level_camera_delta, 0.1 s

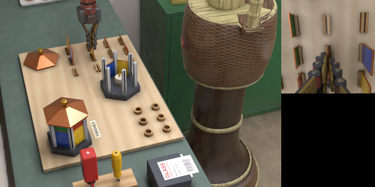R -209 1118 1649, 0 100 0, -95 0 -31, 2. Base. Camera 2111, 0 65 76, 100 0 0

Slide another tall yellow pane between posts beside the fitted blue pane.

R499479499500500500498 B500500500
